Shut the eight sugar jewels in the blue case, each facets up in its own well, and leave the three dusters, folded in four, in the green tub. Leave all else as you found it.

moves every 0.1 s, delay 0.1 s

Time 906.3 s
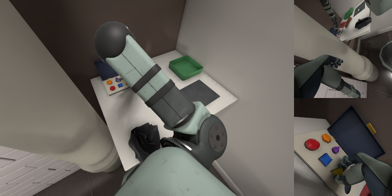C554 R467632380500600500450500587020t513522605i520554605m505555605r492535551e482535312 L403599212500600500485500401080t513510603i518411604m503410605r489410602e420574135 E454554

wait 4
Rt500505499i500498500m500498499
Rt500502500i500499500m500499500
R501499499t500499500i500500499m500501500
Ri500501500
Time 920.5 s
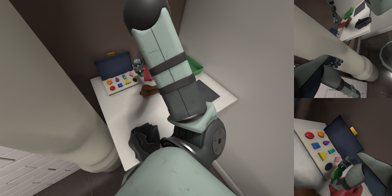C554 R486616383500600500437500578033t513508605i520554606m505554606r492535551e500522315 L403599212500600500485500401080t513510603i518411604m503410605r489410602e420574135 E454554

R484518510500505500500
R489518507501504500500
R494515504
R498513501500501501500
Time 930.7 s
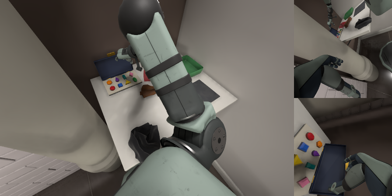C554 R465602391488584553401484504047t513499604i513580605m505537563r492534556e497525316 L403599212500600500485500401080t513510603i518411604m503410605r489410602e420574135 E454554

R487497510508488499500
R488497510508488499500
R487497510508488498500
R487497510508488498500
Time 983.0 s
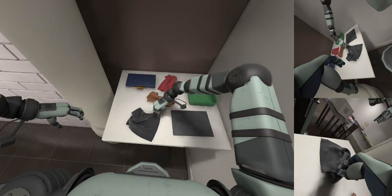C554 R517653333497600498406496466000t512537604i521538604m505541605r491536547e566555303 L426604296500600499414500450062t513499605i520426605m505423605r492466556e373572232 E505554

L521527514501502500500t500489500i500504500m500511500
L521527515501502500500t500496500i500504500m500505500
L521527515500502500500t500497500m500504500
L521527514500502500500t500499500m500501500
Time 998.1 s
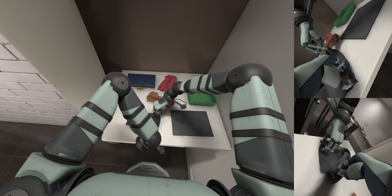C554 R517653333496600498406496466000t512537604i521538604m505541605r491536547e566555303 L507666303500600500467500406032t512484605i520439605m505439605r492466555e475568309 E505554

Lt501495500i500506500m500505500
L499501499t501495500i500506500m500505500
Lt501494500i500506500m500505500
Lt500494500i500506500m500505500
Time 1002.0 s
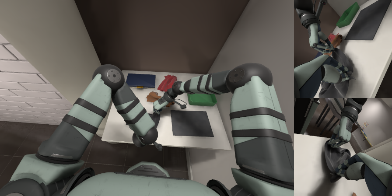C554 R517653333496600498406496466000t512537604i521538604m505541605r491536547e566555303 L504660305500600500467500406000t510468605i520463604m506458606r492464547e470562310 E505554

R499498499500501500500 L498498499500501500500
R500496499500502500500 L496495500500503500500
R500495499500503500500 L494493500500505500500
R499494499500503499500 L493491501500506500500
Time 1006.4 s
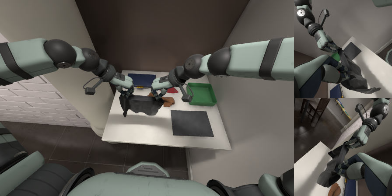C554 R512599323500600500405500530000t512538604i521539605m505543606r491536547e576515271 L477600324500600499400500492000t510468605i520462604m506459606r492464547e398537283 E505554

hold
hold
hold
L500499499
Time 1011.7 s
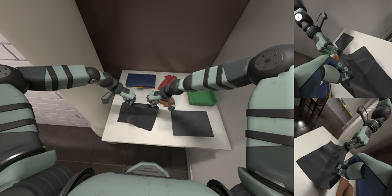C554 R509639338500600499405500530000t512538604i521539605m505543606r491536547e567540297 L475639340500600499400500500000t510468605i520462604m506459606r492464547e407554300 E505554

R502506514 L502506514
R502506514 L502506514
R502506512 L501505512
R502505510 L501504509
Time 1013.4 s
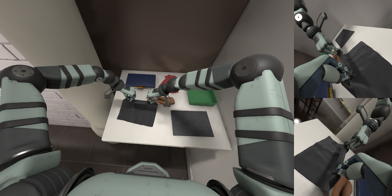C554 R507645346500600499406500534000t512538604i521539605m505542606r491536547e563547301 L474645349500600500400500503000t510467605i520462604m506459606r492464547e413558305 E505554

R492501491500505500500 L492502494500503500500
R493503490500504500500 L493503494500502500500
R493504490500503500500 L494503492500502500500
R494505489500503500500 L495504491500502500500e496505499
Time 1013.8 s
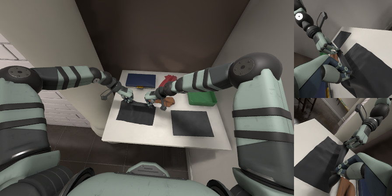C554 R504646343500600499408500540000t512538604i521539605m505542606r491536547e561546301 L470647347500600500400500507000t510467605i520462604m506459606r492464547e411558303 E505554

R495505489500503500500 L496505491e496506499
R496506488 L496507489500501501500e497504499
R497507488501501500500 L496507488e495505498
R497507487 L497507488500501500500e495505498
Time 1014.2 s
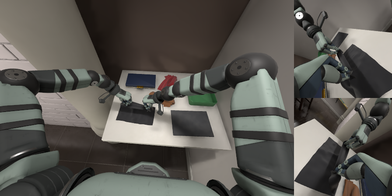C554 R501649338500600499410500544000t512538604i521539605m505542605r491536547e560547301 L468649343500600500400500509000t510467605i520462604m506459606r492464547e408560302 E505554

R497507487500501500500 L497507488e498502499
R497507487 L497507488e498502499
R498507487500501500500 L498507489e495506498
R498507488e502507503 L498508489e497506498
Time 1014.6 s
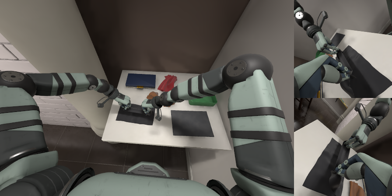C554 R499652333500600500411500545000t512538604i521539605m505542605r491536547e559548302 L466653338500600500401500510000t510467605i520462604m506459606r492464547e406561301 E505554

R498507489e502509503 L498507490500501500500
R499507490e499506502 L498507491
R499507491500501501500 L498507491
R499508492 L499507492
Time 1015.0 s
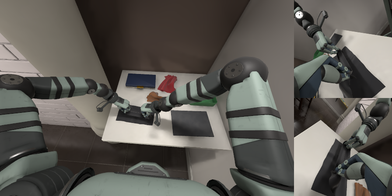C554 R498656329500600500411500545000t512538604i521539605m505542605r491536547e559550302 L465656334500600500401500511000t510467605i520462604m506459606r492464547e404563300 E505554

R499508493500500500500 L499507493
R499507493 L499508493
R500507493 L499508493
R500508493 L499507493
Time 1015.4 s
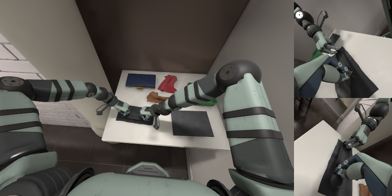C554 R497659326500600500411500546000t512538604i521539605m505542605r491536547e558553303 L464660331500600500401500511000t510467605i520462604m506459606r492464547e403564300 E505554

R500507494 L500507493
R500506494 L500506494
R500505495 L500505495
R500504496 L500503496
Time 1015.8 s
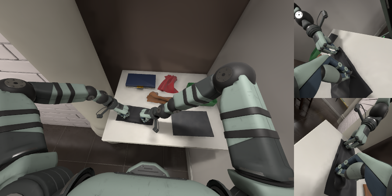C554 R497663324500600500411500546000t512538604i521539605m505542605r491536547e557555304 L464663329500600499401500511000t510467605i520462604m506459606r492464547e402566299 E505554

R500503497 L500502497
L500501498
hold
hold
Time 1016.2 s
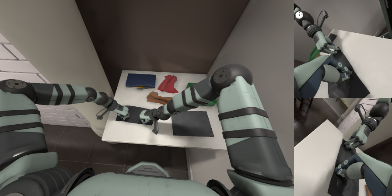C554 R496664323500600500411500546000t512538604i521539605m505542605r491536547e556557304 L464665328500600500401500511000t510467605i520462604m506459606r492464547e402567299 E505554

hold
hold
L501499499
L502499499
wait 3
R501501499 L500500498
R501502499 L500501497
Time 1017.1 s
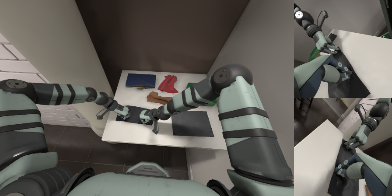C554 R496664323500600500411500546000t512538604i521539605m505542605r491536547e556557304 L464665328500600500401500511000t510467605i520462604m506459606r492464547e402567299 E505554

R501503499 L501502497
R501503499 L501502497
hold
hold
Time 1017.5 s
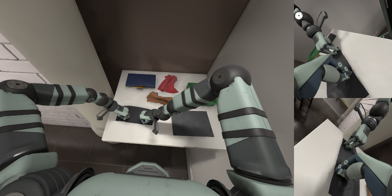C554 R496665323500600500411500546000t512538604i521539605m505542605r491536547e556558305 L464666327500600500401500511000t510467605i520462604m506459606r492464547e402567300 E505554

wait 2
L501500499
hold
R501500499 L500500499
L500500499
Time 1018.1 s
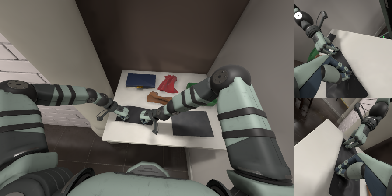C554 R496665323500600500411500546000t512538604i521539605m505542605r491536547e556558305 L464666327500600500401500511000t510467605i520462604m506459606r492464547e402568300 E505554

L501501499
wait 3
L500501499
hold
hold
R501500499 Lt506466482
Rt503518490i496493496m499493494r500500502 Lt505477489i498504497m499507494r500500502
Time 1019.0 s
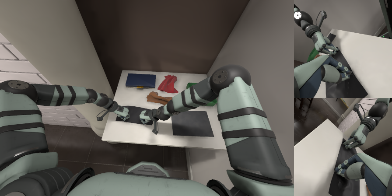C554 R496665323500600500411500546000t512538604i521539605m505542605r491536547e556558305 L464666327500600500401500511000t510467605i520462604m506459606r492464547e402568300 E505554

Rt501496499i500508501m500509499r500499504 Lt503501498i501488501m500489499r500502505
Rt500478501i500520501m501517500r500499504 Lt502519500i502475502m500479501r500501506
Rt501475501i499523500m502521501r500499505 Lt502523500i500477501m499481500r500501505
Rt500480500i498517499r500499504 L501499499t501523500i499479500m498483500r500501504
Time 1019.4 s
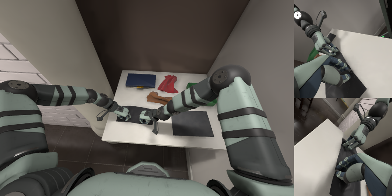C554 R497665323500600500411500546014t512527605i521552606m505554605r491535551e556558305 L464666327500600500401500511016t513475604i521448605m506444605r492466552e402568300 E505554

Rt500492500i499508500m500506500r500499504 Lt500516499i496483498m498489499
Rt500498500i500502500 Lt500507499i497488498m499497500
Rt500501500r500500501 Lt499498500i498495499
R502499498500499500500i500499500 L500499499t500490500i501504501m501503500
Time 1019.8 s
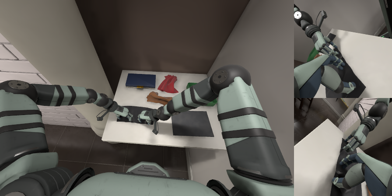C554 R496665323500600500411500546037t513514605i520564605m505564605r492534556e556558305 L463666327500600499401500511050t513493604i518427604m505432605r492467555e402568300 E505554

R503500498500497500500 L499500499t501480498i501512501m500507499r500499498
R503500499500496500500 L498500499t502472494i501517499m500512497r500500497
R503501499501496500500 L497500499i500514499
R503501499501496501500 L497499500t500492498m500506499r500500498
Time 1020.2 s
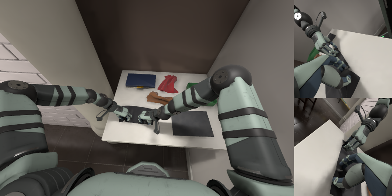C554 R497665323500600500409500542036t513515604i520563605m505564605r491534556e557558305 L463667327500600499401500511014t514469601i519441604m505442603r492466553e402568299 E505554

R504501499500496501500 L498499500t499503502m500502501r500500498
R504500499500496500500 L498500499t499507504i500500501r500500498
R504500498500496500500 L498500499500500499500t499506503m500500501r500500498
R503500499500496500500 L497500499t500505502m500500501r500499498
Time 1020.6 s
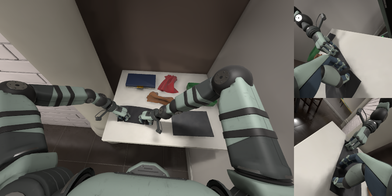C554 R498666322499600500407499536036t513515604i520564605m505564605r491534556e558558305 L461667327500600500401500511011t513469602i519446604m505446603r492466550e401568299 E505554

R503500499500496500500 L497501499t500503501i501500500r500499499
R504501499501496500500 L497501499t500503501r500499501
R504501499500496500500 L497500499r500500502
R504501498500496500500 L497500499t500503501i500501500m500499501r500500502
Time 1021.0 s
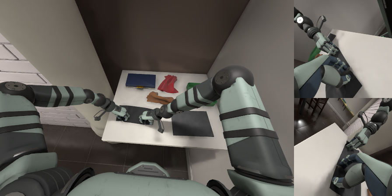C554 R499666323499600500405499530036t513516604i520565605m505564605r491534556e558558305 L460667328501600500401501511015t513472603i520444605m505446604r492465550e401568299 E505554

R504501498500496500500 L497501500r500500502
R504500498500496500500t500499500 L497500500501500500500r500500502
R504500499500497500500i499498500 L497500499
R503500499500498500500t500498501 L499500499500500500500r500501502
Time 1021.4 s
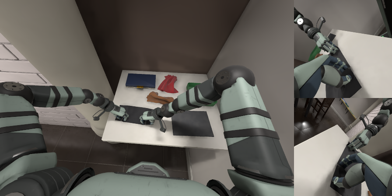C554 R500666322499600500403499525036t513516604i520565605m505564605r491534556e559558305 L459666328501600500401501511016t513473604i520444605m505444605r492465552e400568298 E505554

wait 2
Rt500497500 Lt500502501
hold
Rt499497500i501500500 L500500499
Rt499497500 Lm500501500
R501499499 L500499499
R501497499 L500497499i500501500r500500501
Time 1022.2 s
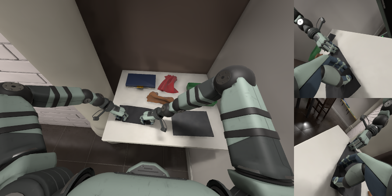C554 R501666322499600500403499523035t513516605i520563605m505564605r491534556e559558305 L458666328501600500401501511016t513473604i520444605m505445605r492466554e400568298 E505554

R501494500 L501494499
R500491499t500501500 L501491499
R500488498 L501488499t500502500i500499501m500499500r500500501
R501486499 L501485498t500506500i500496501m500495500
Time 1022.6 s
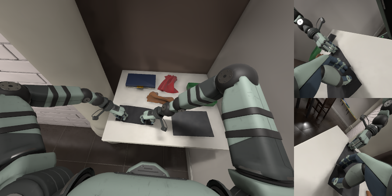C554 R501664322499600500403499523038t512513605i520563605m505564605r491534556e560556304 L458664328501600500401501511017t513475605i520445605m505445605r492466555e399566297 E505554

R501487501 L497483496500498500500t500509500i500493500m500492500
R502490503500499500500 L493482494500496500500t500510500i500491500m500491500
R503493505 L487480492500493500500
R503494507500499500500 L483479490500491501500
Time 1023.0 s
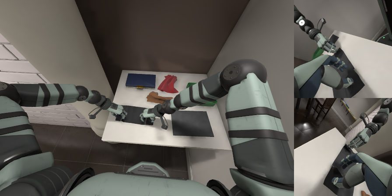C554 R501659323499600500403499523037t512514605i520563605m505564605r491534556e560552303 L457658327502600500400502508033t513483605i520438606m505438605r492466556e396562293 E505554

R503495508500498500500 L483479489500490501500
R504496509501498500500 L483478489500490500500
R504496508 L482477489500490500500
R504496508500499500500 L482478489499491501500
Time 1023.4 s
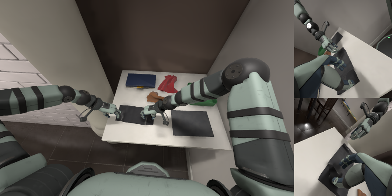C554 R503657327499600500402499520037t512514605i520563605m505564605r491534556e561551302 L449648323501600500400501493039t513487605i520435606m505435605r492466556e386559280 E505554

R504496508500498500500 L482479489499491501500
R504496508500498500500 L483479489500490500500
R504496508 L483479489500490500500
R503496508500499500500 L483479489500491501500
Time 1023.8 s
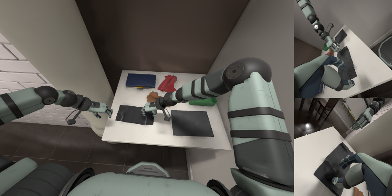C554 R504655331499600500402499518037t512514605i520563605m505564605r491534556e561551302 L440639318501600500402501478039t513487605i520435606m505435605r492466556e378562265 E505554

R503497506500498500500 L486483490500493501500
R503498504 L490487493499495501500
R502499502 L496493496499497501500
hold
